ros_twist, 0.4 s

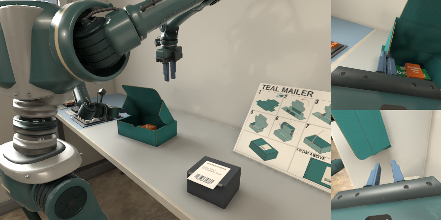R 470 -131 291, 15 9 -98, 98 -12 14, 28. L 426 112 115, 97 -3 -23, -4 -100 -3, 2. Base. Camera -274 -650 422, 77 57 -29, 59 -81 -2

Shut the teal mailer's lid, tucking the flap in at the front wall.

right_twist: {linear: {x: -0.034, y: 0.216, z: -0.023}, angular: {x: -0.19, y: 0.17, z: 0.22}}
right_gripper: {position: 0.028}
left_twist: {linear: {x: 0.000, y: 0.000, z: 0.000}, angular: {x: 0.00, y: 0.00, z: 0.00}}
left_gripper: {position: 0.000}
cmd_vel: {linear: {x: 0.000, y: 0.000}, angular: {z: 0.000}}
